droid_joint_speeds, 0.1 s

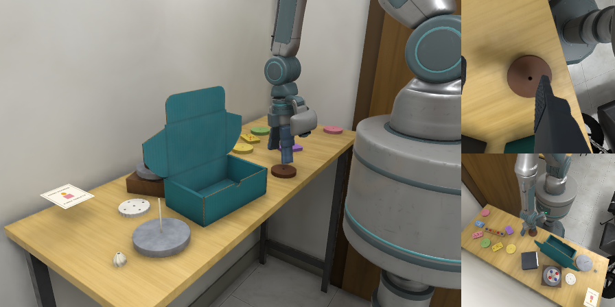R joints -11 39 135 4 14 -58, 359 69 50, -13 -1 -99, -90 42 12, 86. Torso joints 248. Camera -242 799 434, 70 -61 -37, -65 -76 1

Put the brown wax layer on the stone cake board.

[-0.21, 0.03, 0.09, -0.13, -0.03, 0.45, 0.04, 0.000]
